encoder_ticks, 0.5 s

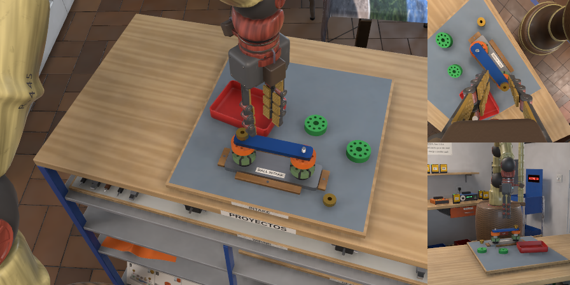R joints 6 9 27 99 -1 45 112, 555 -59 189, 0 -1 -100, -89 46 -1, 40. Torso joints 259. Camera 9 -295 868, 53 34 -78, 44 -90 -9
2120,2148,2352,3173,2040,2561,3318,40,259

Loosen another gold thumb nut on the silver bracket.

2061,2181,2380,3167,2045,2506,3946,40,259
